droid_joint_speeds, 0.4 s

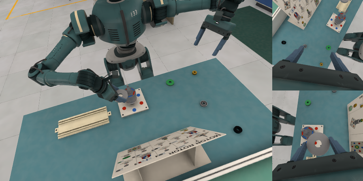R joints 72 49 -66 106 -75 84 -50, 422 -125 1025, -13 48 -87, 97 26 0, 75. L joints 92 74 -64 106 -66 96 -33, 412 302 1158, 13 -40 -91, -95 -31 0, 90. Torso joints 423. Base. Camera 863 -107 1591, -61 9 -79, 28 95 -11

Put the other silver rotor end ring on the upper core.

[0.10, -0.06, -0.09, 0.56, -0.07, -0.19, 0.62, 0.41, 0.00, 0.00, 0.00, 0.00, 0.00, 0.00, 0.00, 0.18, -0.001, 0.000, 0.000, 0.000]
